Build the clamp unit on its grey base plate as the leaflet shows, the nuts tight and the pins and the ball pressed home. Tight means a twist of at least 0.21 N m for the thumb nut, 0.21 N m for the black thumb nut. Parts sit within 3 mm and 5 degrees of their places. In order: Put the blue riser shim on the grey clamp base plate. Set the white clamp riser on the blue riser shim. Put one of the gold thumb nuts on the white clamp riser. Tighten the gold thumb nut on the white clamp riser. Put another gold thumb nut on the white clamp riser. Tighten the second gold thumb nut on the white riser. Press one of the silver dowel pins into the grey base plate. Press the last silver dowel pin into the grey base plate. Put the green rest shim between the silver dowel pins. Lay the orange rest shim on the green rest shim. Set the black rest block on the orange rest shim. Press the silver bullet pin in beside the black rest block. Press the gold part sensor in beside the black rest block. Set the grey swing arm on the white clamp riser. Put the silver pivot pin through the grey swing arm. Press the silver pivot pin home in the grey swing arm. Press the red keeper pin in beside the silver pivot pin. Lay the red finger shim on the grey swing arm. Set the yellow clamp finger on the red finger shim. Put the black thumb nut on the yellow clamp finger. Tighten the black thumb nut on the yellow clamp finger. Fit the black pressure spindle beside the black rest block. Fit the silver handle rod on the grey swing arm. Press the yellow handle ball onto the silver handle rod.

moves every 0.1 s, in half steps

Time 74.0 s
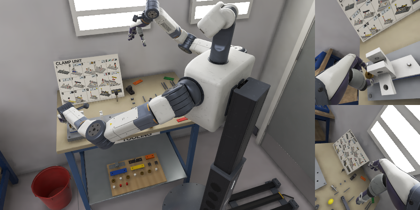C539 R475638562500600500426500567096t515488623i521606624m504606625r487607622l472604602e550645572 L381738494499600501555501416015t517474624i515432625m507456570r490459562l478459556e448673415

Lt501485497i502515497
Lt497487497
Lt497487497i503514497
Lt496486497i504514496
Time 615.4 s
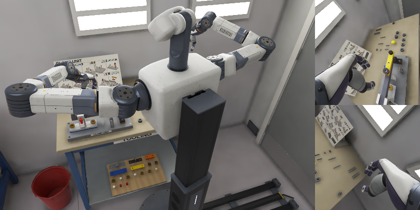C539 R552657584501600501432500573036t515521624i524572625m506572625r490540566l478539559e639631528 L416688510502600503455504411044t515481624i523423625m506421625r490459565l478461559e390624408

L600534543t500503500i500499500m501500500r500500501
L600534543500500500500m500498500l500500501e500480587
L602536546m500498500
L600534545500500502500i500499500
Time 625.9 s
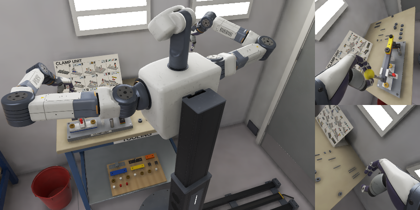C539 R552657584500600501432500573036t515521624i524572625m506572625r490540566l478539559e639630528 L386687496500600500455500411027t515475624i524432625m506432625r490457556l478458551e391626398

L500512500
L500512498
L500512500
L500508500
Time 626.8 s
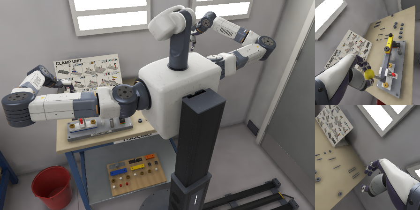C539 R552657584500600501432500573036t515521624i524572625m506572625r490540566l478539559e639630527 L386690496500600500455500411028t515475624i524433625m506432625r490457556l478458551e391626399

L500500498500500500500t500501500i500499500m500499500
L500498500t500503500i500497500m500497500
L500488500t500505500i500495500m500495500r500500501
L500474498500498500500t500515500i500485500m500485500r500501502l500500503
L499458490500490500500t500512500i500487500m500488500r500502506l501502505
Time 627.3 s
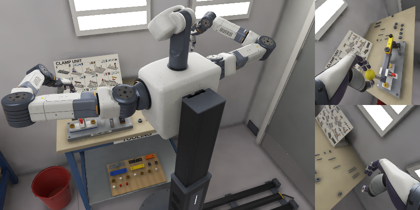C539 R552657584500600501432500573036t515521624i524572625m506572625r490540566l478539559e639630527 L386687496501600500455500411043t515482624i524425625m506424625r490457557l478458552e392626398

L498446482500478500500t500507500i499492500r500501504l500501503
L499444474502470500500m501499500r500502506l501502505
L499450470500466500500r500501505
L498454468500464500500r500502503
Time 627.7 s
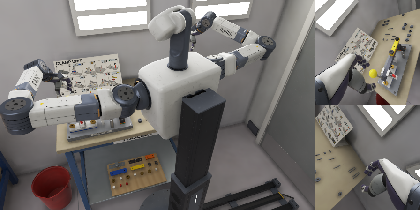C539 R552657584500600501432500573036t515521624i524572625m506572625r490540566l478539559e639630527 L386677491500600501473501404057t515489624i523417625m506417625r490460564l479461558e394627389

L497456470500464500500r500500502l500500502
L497456470500464500500
L497456470498464500500
L497456470500464500500
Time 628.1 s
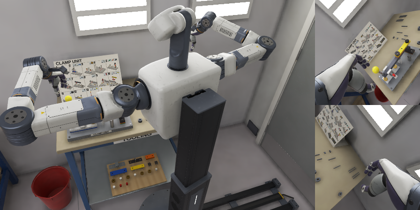C539 R552657584500600501432500573036t515521624i524572625m506572625r490540566l478539559e639630527 L386667485500600501498501400057t515489624i523417625m507417625r490460566l479461560e398629381

L497458470500464500500
L499458470500464500500
L499458472498466500500
L499464474498470500500
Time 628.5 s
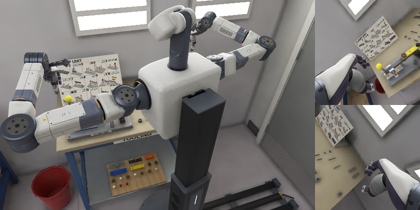C539 R552657584500600501432500573036t515521624i524572625m506572625r490540566l478539559e639630527 L385660479500600501521501402057t515489624i523417625m507417625r490460566l479461560e400632376

L498470478500474500500
L498486482500480500500
L499500488498486500500
L499510494498492500500
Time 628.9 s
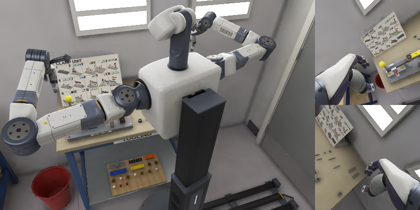C539 R552657584500600501432500573036t515521624i524572625m506572625r490540566l478539559e639630527 L385655475500600501538501407057t515489624i523417625m507417625r490460566l479461560e402633374

L500512498
L500510500
hold
hold
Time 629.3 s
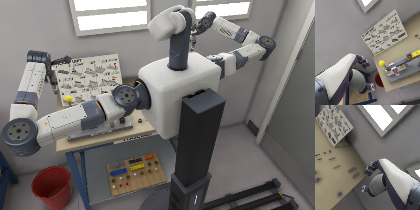C539 R552657584500600501432500573036t515521624i524572625m506572625r490540566l478539559e639630528 L385657474500600500539500408057t515489624i523417625m507417625r490460566l479461560e402633373

hold
hold
hold
hold
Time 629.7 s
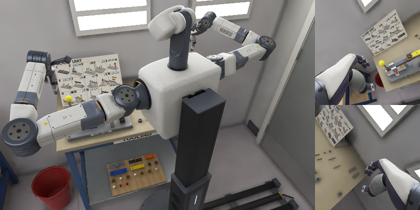C539 R552657584500600501432500573036t515521624i524572625m506572625r490540566l478539559e639630528 L385657474500600500539500408057t515489624i523417625m507417625r490460566l479461560e402633373

hold
hold
hold
hold
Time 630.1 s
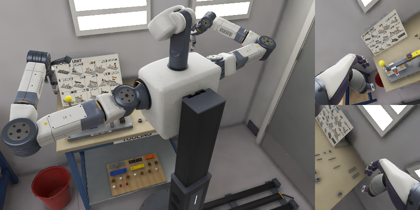C539 R552657584500600501432500573036t515521624i524572625m506572625r490540566l478539559e639630528 L385657474500600500539500408057t515489624i523417625m507417625r490460566l479461560e402633373

done
